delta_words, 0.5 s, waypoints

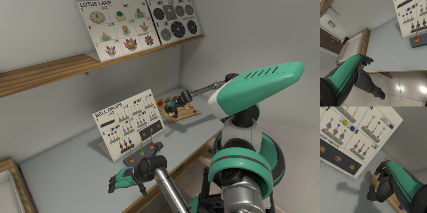R 74 774 1022, -1 100 0, -67 -1 75, 20, tips 17 22 106, 17 71 107, 6 43 74, -10 41 66, -22 39 59. L -111 652 411, 1 100 -1, 95 -1 -31, 96, tips 15 12 123, 21 -106 124, 4 -106 125, -13 -107 122, -28 -104 102. Base. Camera 883, 0 56 83, 100 0 0

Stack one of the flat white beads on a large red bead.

R right 43 down 55 away 195 cw 14 close 1t500500500i500500500m500500500r500499500l500500500 L right 0 B500500500
